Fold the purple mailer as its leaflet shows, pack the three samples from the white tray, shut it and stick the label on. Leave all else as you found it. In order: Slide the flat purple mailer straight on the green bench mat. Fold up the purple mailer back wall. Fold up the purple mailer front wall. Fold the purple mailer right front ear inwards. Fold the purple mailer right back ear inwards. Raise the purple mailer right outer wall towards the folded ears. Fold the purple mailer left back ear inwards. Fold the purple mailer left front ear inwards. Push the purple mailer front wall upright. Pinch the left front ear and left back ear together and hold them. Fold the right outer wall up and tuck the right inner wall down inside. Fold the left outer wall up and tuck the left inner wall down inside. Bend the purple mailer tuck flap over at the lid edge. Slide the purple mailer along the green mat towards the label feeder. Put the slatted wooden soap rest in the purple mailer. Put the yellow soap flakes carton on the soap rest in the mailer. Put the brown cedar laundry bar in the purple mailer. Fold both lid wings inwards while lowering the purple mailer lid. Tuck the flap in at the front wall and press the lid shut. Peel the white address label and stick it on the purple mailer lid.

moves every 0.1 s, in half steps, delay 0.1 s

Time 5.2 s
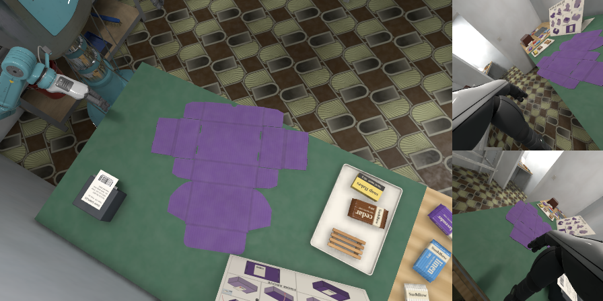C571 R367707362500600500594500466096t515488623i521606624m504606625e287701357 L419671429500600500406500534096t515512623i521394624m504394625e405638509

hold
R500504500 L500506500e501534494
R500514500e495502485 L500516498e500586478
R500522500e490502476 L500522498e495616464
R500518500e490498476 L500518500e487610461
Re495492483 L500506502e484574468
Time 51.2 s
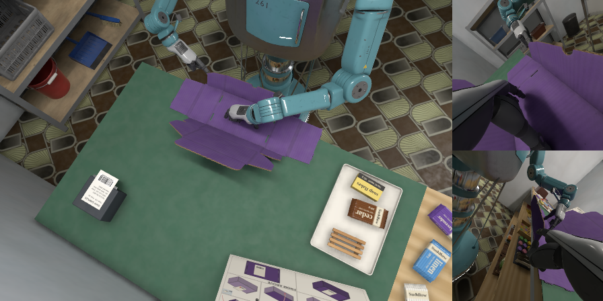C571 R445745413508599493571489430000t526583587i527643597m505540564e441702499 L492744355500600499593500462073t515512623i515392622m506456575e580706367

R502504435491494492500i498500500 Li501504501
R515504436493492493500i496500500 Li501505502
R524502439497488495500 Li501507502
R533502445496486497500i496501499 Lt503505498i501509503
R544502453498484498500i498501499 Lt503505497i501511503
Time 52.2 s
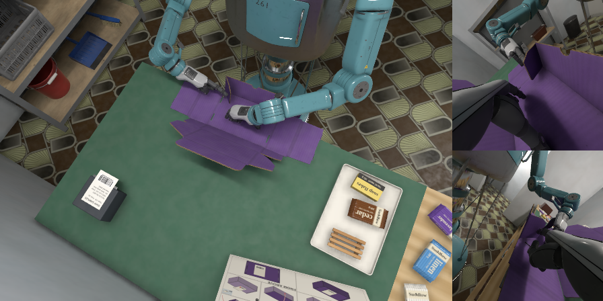C571 R460746388518598490585479451000t526583587i527645595m505540564e438711471 L493744355497600500593503462077t517518619i515395624m506456575e581707368

R528512516i502497503
R511506506i497497503 Lt501499501
Ri492498502 Lt501499501
R500502498i489499501 Lt501498501
Ri489501499
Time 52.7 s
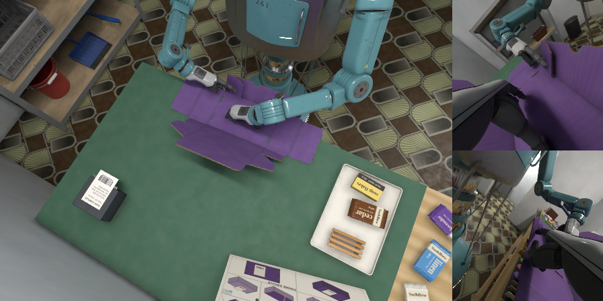C571 R467749391519598491587479456000t526583587i528642598m505540564e440712473 L493744355497600501593503462077t516518619i515395624m506456575e581707368

Ri494503497
Ri503504496
Ri513503496
R489496494500502500500i514503495
R472488484500506500500i514503493
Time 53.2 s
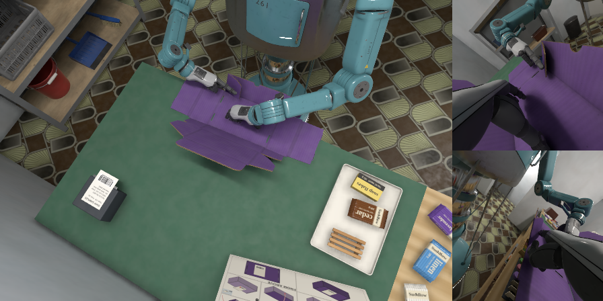C571 R467749391518598491587479456000t526583587i523645595m505540564e440712473 L493744355497600501593503462076t516518619i515396624m506456575e581707368

R450484484500512500500i512503493 Lt500498501
R432484491500520500500i506504493
R421486499500522500500i497504494
R418488504500522500500i491501500
R415490498502514502500i491499503
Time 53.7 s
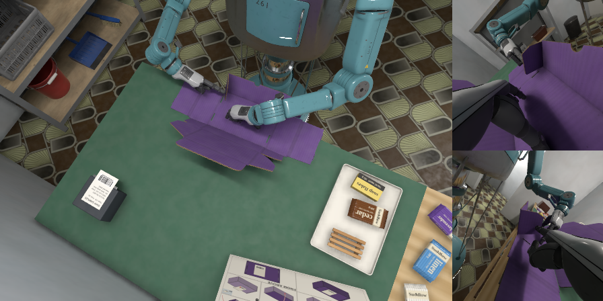C571 R453745389517598488581479445000t526583587i536648591m505540564e436709473 L493744355497600501593503462076t516518619i515396624m506456575e581707368

R411496485503502505500
R405498474505490507500i498498502e460480443 Lt500498501
R404500467505484507500i499498502
R411500456505484507500i499498503
R422502440505486507500 Lt499498501
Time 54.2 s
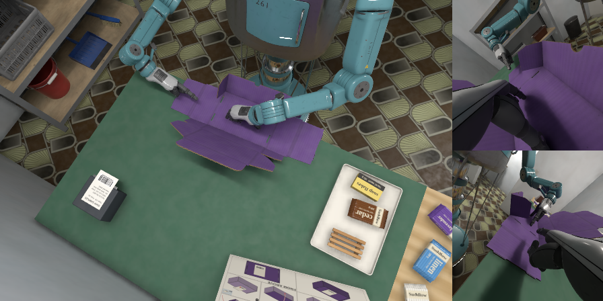C571 R429744385514599491582483445000t526583587i527645595m505540564e427704464 L493744355496600501593504463076t516518619i515396624m506456575e581707368

R438504423505490507500
R452506411505494507500i500499500
R467506420503496507500i500501499
R477506439503498507500i500500499
R487504463
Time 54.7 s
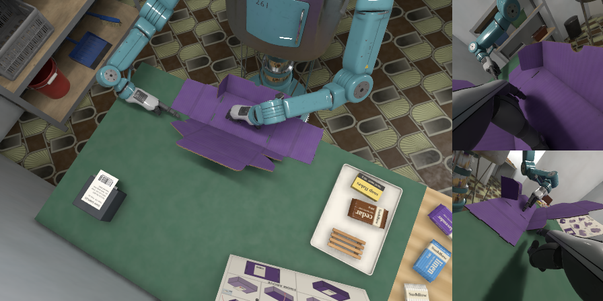C571 R413744366510599495587489452000t526583587i527644597m505540564e422693436 L493744355496600501593504463076t516518619i515396624m506456575e581707368

R493502484i500499501 Lt499498501
hold
hold
R500502498
hold
R500502498500498500500 Lt498498501
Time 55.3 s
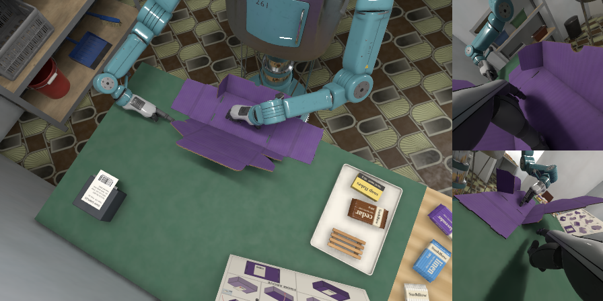C571 R411745362508600496587491452000t526583587i527643597m505540564e423690430 L493744355496600501593504463076t516518619i515396624m506456575e581707368

hold
R501502496
hold
hold
hold
Li502514503
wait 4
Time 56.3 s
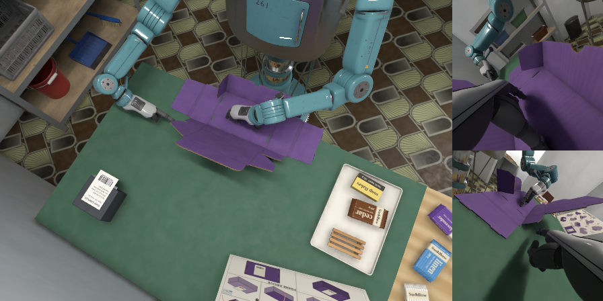C571 R411745361508600496588491452000t526583587i527643597m505540564e423690429 L493744355496600501593504463077t515518619i515396624m506456575e581707368

Lt498497501
R507504497
R526510493502500502500
R544512496
R547508511498500498500
R545500529495500493500 Lt497498501
R545492541494500489500
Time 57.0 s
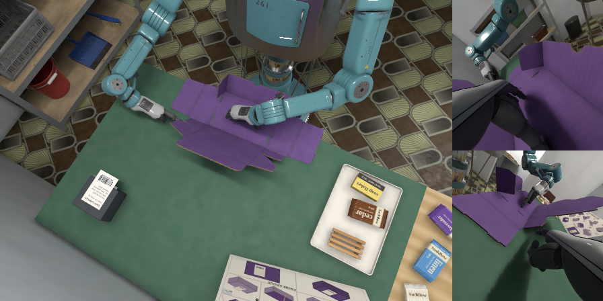C571 R419746362507600496588492452000t526583587i527643597m505540564e425695433 L493744355496600501593504463076t515518619i516396624m506456575e581707368

R549488540494500487500
R555490529494500489500i501500499
R562492514496500491500i502501498 Li501514503
R567494499498500491500i503502497
R567498482i503503496
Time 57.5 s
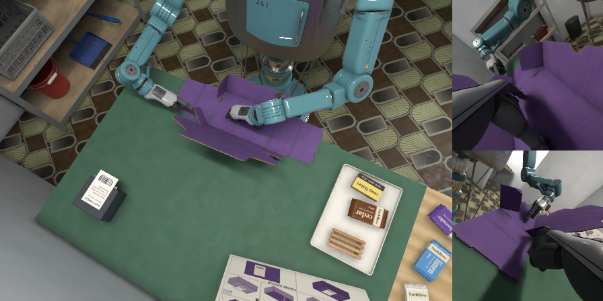C571 R433744370516598491586482452000t526583587i526642598m505540564e428703448 L493744355496600501593504463077t515518619i515396624m506456575e581707368

R559504467i502503497
R551510455500496500500i500501500
R539516446500492500500i498498503
R525522444500490500500i496497504
R512526447500492500500i494496504
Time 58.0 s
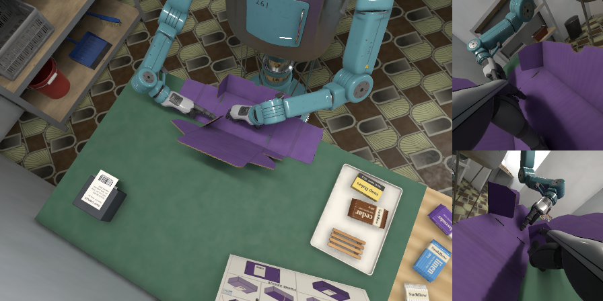C571 R448745362518598491587479455000t526583587i528645596m505540564e434706441 L493744355496600501593504463077t515518619i515396624m506456575e581707368

R504524458500494500500i495497503
R500514478
Ri501501498 Li502514503
R498502498i504503496
Ri508505494
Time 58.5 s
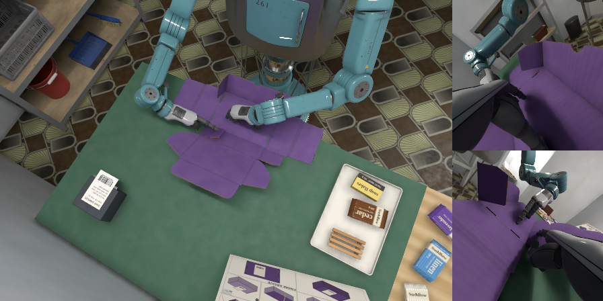C571 R450749353519598492589479459000t526583587i523641599m505540564e436703431 L493744355496600501593504463077t515518619i515396624m506456575e581707368

Ri508505494
Ri506503496
Ri501500500
R499498506500502500500i494496506
R497486526500508500500i488492510
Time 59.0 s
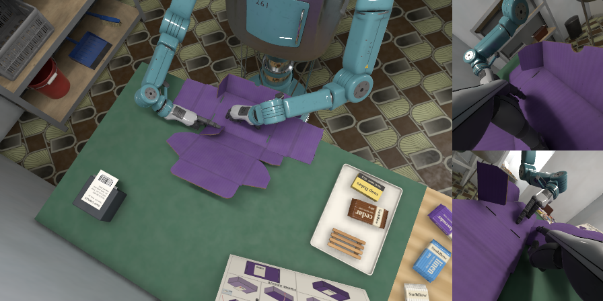C571 R450749353519598492589479459000t526583587i533647592m505540564e436703431 L493744355496600501593504463077t515518619i515396624m506456575e581707368

R491478547500512500500i486489511
R475474564500510500500i488493506
R460472570i495498501
R450474570i505504496
R443480550502500502500i509506494
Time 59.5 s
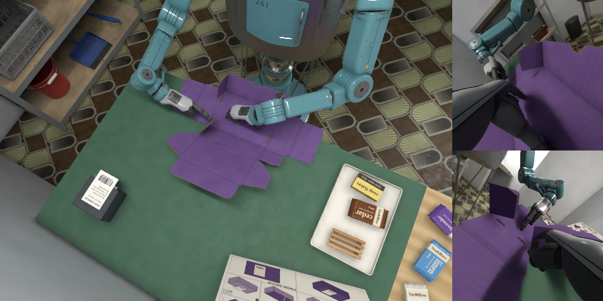C571 R445743366518598490586479453000t526583587i516637603m505540564e432706447 L493744355496600501593504463077t515518619i515396624m506456575e581707368

R435492508505500507500i508505495
R434500471506500509500
R445504457508500510500i502501499
R464506463507500507500
R481504480
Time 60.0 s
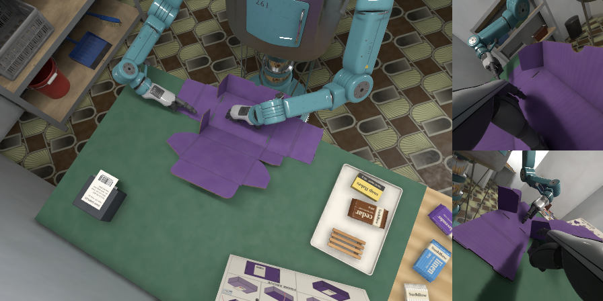C571 R429741368513599493587486452000t526583587i526643597m505540564e426700445 L493744355496600501593504463077t515518619i515396624m506456575e581707368

R495502493500500502500
hold
hold
hold
hold
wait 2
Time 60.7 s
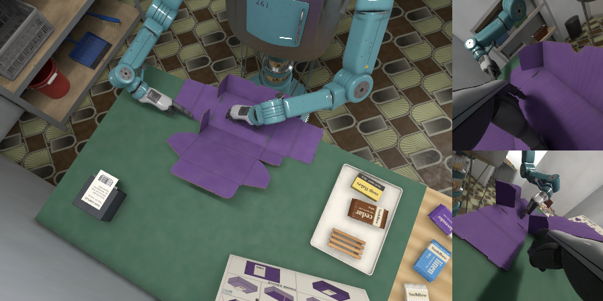C571 R427741366511599494587488452000t526583587i526643597m505540564e425699442 L493744355496600501593504463077t515518619i515396624m506456575e581707368

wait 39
R497508475503500505500
R498516449504500509500
R505522422506500511500
R515522411508502512500
R539506436
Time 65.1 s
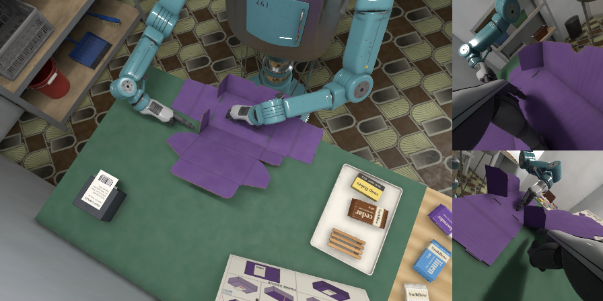C571 R427745354505600498588495452000t526583587i526643597m505540564e427696431 L493744355496600501593504463077t514518619i515396624m506456575e581707368

R558488475500500502500
R552476514496500497500
R536470537495500493500 Li501514503
R530478545496500491500i501504495 Li501513503
R523488537496500491500i504506494 Lt498497501
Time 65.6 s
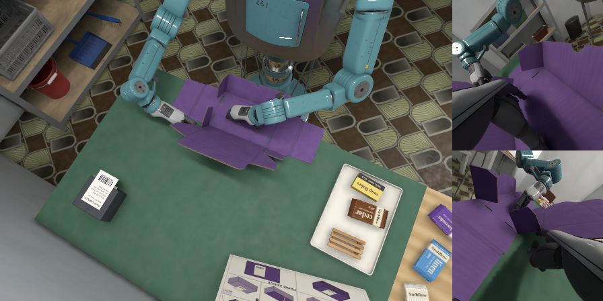C571 R438740354505600497587494451000t526583587i524641599m505540564e431698430 L493744355496600501593504463076t514518618i515397624m506456575e582707368

R499502506500498498500i507506493
R470510478505498505500i509506492
R438510492i504502497
R421508530502502502500i498498502
R444506571497508495500i495497504
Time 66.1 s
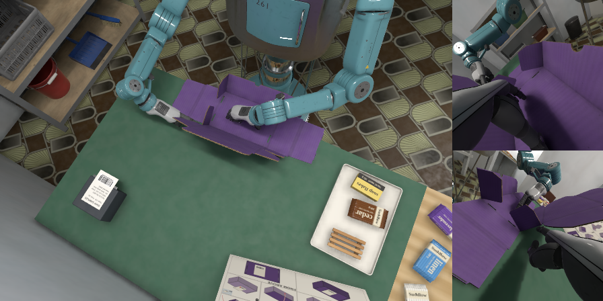C571 R431741356505600498587494452000t526583587i532647592m505540564e429697431 L493744355496600501593504463076t514518618i515397624m506456575e582707368

R484506595492512490500i496497504
R514508607490514488500 Lt499498501
R526508609489516486500
R530508608489518484500
R532508608491518484500e539516634 Li502513503
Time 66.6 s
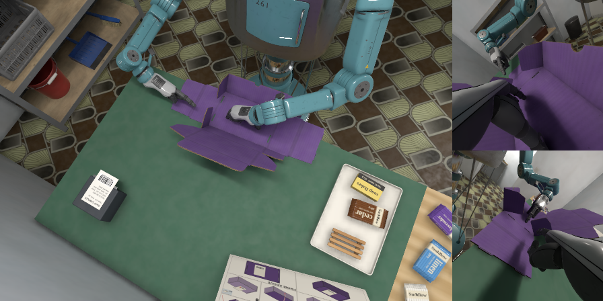C571 R430742382514598488580482442000t526583587i527644596m505540564e426704460 L493744355496600501593504463076t514518618i515397624m506456575e582707368

R532514606489518484500e555512629
R535524603487520481500e570506622
R537538591485524481500e585506606
R538548577483526482500e599506586
R538558566483528484500
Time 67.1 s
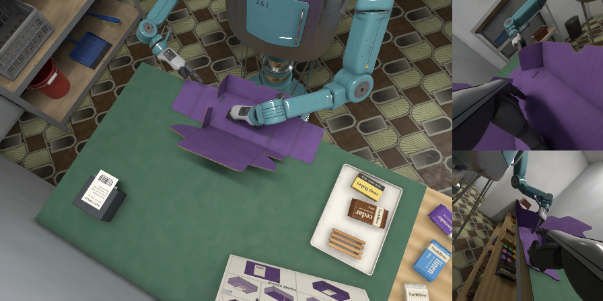C571 R440748407525593472563462432000t526583587i527644596m505540564e443707493 L493744355496600501593504463076t514518618i515397624m506456575e582707368

R536564556483528484500
R532574535484526487500
R526578511486524489500
R516560481491516494500 Lt500497501
R506532460496508497500
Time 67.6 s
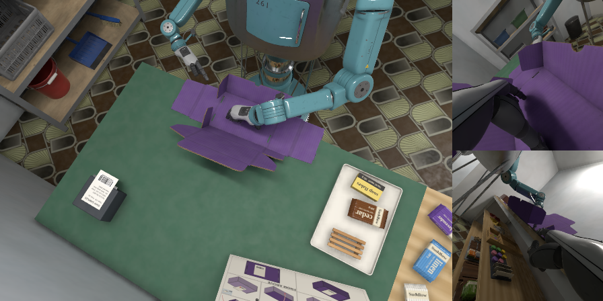C571 R449766416526584452540445426000t526583587i527644596m505540564e467710502 L493744355496600501593504463076t514518618i515397624m506456575e582707368

R498500459500504500500
R497478471
R497462483
R494454491502496500500i499500500
R486446489506490503500i498501499
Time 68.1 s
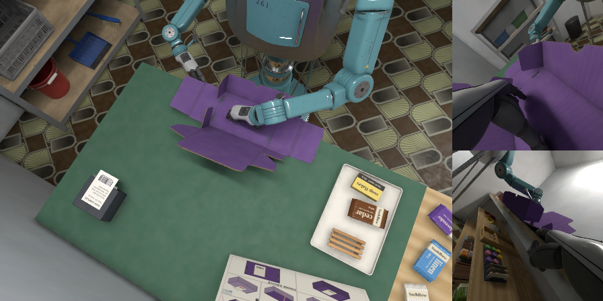C571 R449762409525583451538445426000t526583587i528643598m505540564e468712498 L493744355496600501593504463076t515518618i516397624m506456575e582707368

R479440484509484504500i497503497
R478434475511480506500i497504495
R484432466513476509500i498505493 Li501513503
R496436458516472511500i501505492
R505442452520472514500i504505493 Lt499498502
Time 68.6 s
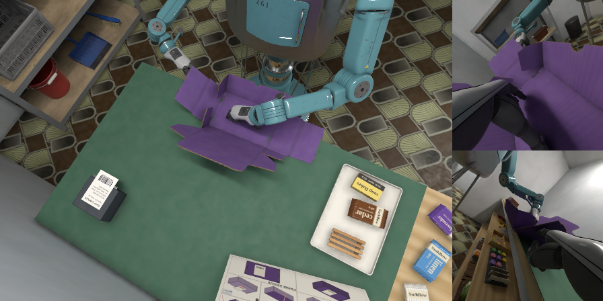C571 R445746403527589464554455429000t526583587i524644596m505540564e453709497 L493744355496600501593504463076t515518618i515397624m506456575e582707368

R516454450521474518500i506503496
R524470450521478520500i505498503
R527488454519482520500i503495507 Lt499497501
R524502460515484517500i500495507
R513506476510490510500i496495507
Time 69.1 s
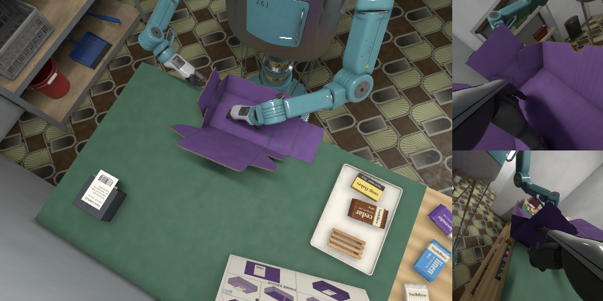C571 R449737392516598486574479437000t526583587i532647593m505540564e435707481 L493744355496600501593504463076t514519619i515398624m506456575e582707368

R502508490i490491511
Ri485488514
R496512501502504502500i485489512
R488522518498510500500i486489511
R482534541495516495500i490490510e531502563
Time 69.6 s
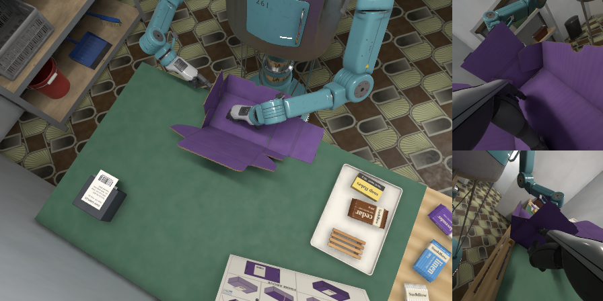C571 R451737391516598487576479439000t526583587i523647593m505540564e433707477 L493744355496600501593504463076t514518618i515397624m506456575e582707368

R480552570492522490500i498489512e553500594 Li502513503
R487564587490526488500i510488514e573496606 L509522498
R498562593490524490500i512487515 L511510498
R508544585493518495500i512487515 L513492498
R508480544503508505500i513497503 L511468498t500498501
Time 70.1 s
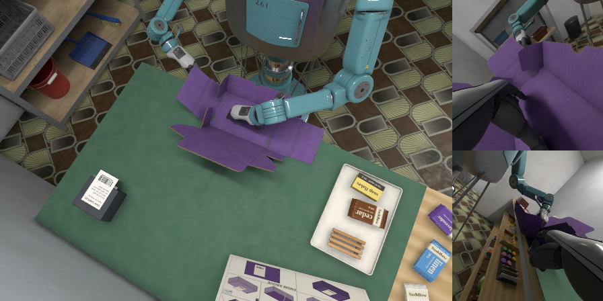C571 R448748409525593471559462429000t526583587i522636604m505540564e448706499 L494744355497600501593503463074t514517619i516399625m506456575e582707368

R505422505514498513500i506506494 L511450496t501497503
R509398475519494516500i502508492 L535452486t501497503i499491498
R519402457519494516500i497506493 L570466475500498498500t501497503i498486497
R533418435518498514500e426506418 L594482465500496500500i499487497
R540436418516504511500i499502498e438520388 L605496463500496500500
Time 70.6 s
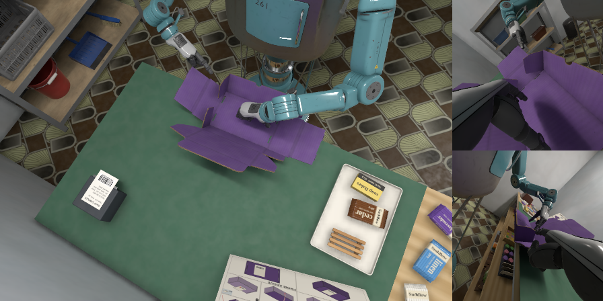C571 R451728406514598483564478426000t526583587i527642598m505540564e440700501 L505734351500600500593500464070t515512623i516398625m506456575e588704364

R544446411515506509500e451522366 L606500459i500498499
R544448409513506509500e464518350 L602498455502498500500
R545446407512504511500e482512340 L596494445504498503500
R544448411510504510500e498502341 L592492436503500505500
R536456428509504508500 L591490432503500507500
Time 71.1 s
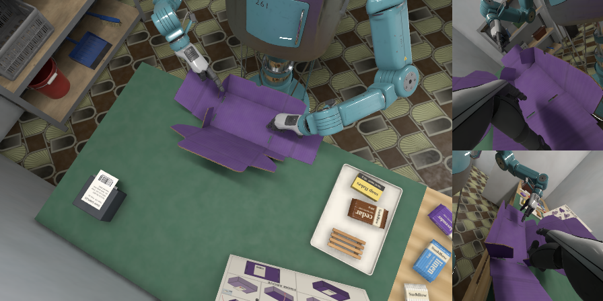C571 R462714383503600496562495422000t526583587i527644596m505540564e428705465 L532732339498600501594502466069t515512623i516399625m506456575e611699365

R526468448505504505500 L589488432503500507500
R514482472 L586488433503500507500
R504494491500500500500 L584488435503500507500
L569490446501500504500
L548494462502500502500
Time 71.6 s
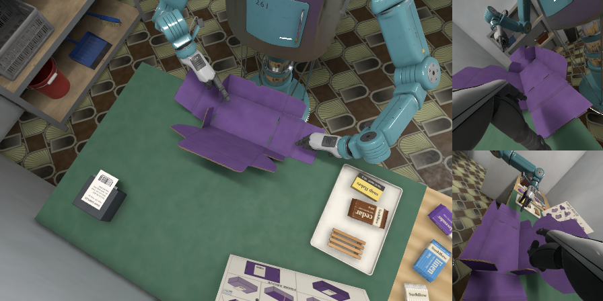C571 R467708374500600500560500420000t526583587i527644596m505540564e429703444 L554729321491600504594510466069t515512623i516399625m506456575e621691364

L524498480
L507500493500500500500
hold
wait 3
R500502502
L500500500
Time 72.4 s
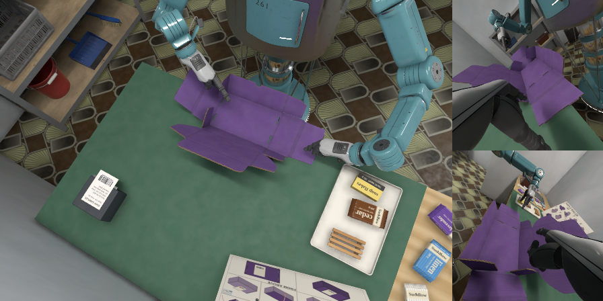C571 R467708374500600500560500420000t526583587i527644596m505540564e429703444 L559729317490599504593511466069t515512623i516399625m506456575e622689363

R500500502
hold
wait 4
Lt500487501i506490497m500502491
Lt499479503i507492498
Lt499465502i507492497m500502492
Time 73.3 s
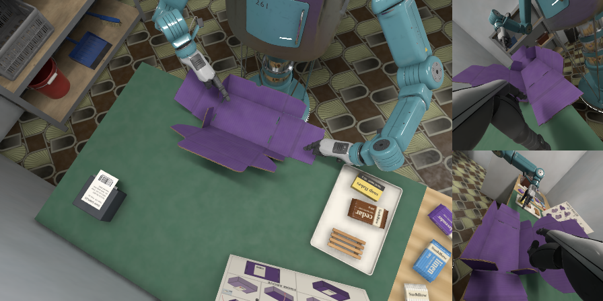C571 R467708374500600500560500420000t526583587i527644596m505540564e429703444 L559728317490599504593511466064t515505624i519394624m506457570e622689363

Lt500466499i504493497m500502496
Lt503463493i502492496
Lt505465488i501490495
Lt506467484i501491495
Lt507471479i501491494
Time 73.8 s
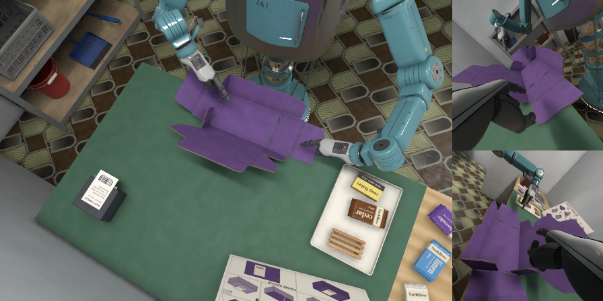C571 R467708374500600500560500420000t526583587i527644596m505540564e429703444 L559729317490599504593511466016t518451618i524381618m506460564e622689363

Lt507475477i501493495
Lt505479479i500492494
Lt503486485i501490491
Li501490491
R502502498t496485517i498483516m500498517 Li501489490
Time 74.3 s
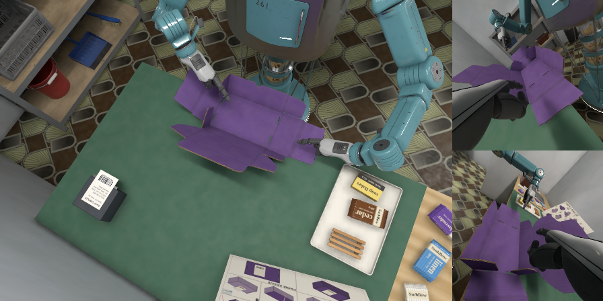C571 R467708374500600500560500420000t526583587i527644596m505540564e429703444 L559729317490599504593511466000t526418589i525368608m506460564e622689363

R518506491t489442537i495445530m499522554 Li501490490
R540510481500504500500t489432534i495449525m499548558
R565516468500506500500t493441519i497470511m499553539
R581522459500506500500t497456503i499500501m499543511 L500502498
R583534459500506500500t499468499i499512500m500525501 L495514483
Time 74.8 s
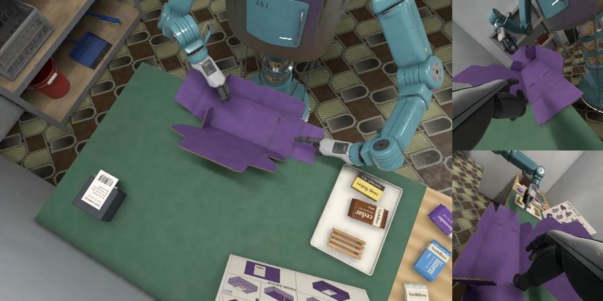C571 R477711369500600500558500418059t516515625i522593625m504585625e433705440 L559729317490599504593511466000t526416587i527356597m506460564e622689363

R574550463500508500500t500478498i500511499m500517500 L488530465
R549574477t500489498 L480546445498500498500
R522592490 L477560430498502498500
R504594499 L473562428498502498500
R498584502 L469558439498502498500
